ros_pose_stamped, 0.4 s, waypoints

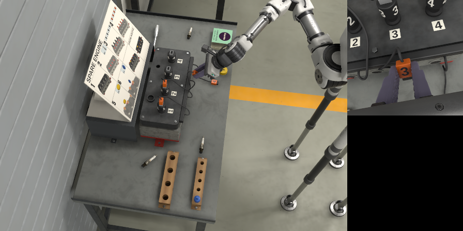R 768 -25 189, 64 2 -76, 3 -100 0, 21. Base. Camera 704 1016 1681, 8 -48 -87, -99 -16 0
pose: {position: {x: 0.7682, y: -0.0249, z: 0.1894}, orientation: {x: -0.939, y: -0.017, z: -0.343, w: 0.004}}
gripper: {position: 0.0207}
base: {forward: 0.0000, left: 0.0000, turn_left: 0.000}

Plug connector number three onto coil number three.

pose: {position: {x: 0.8151, y: -0.0439, z: 0.2332}, orientation: {x: -0.821, y: -0.005, z: -0.570, w: 0.003}}
gripper: {position: 0.0000}
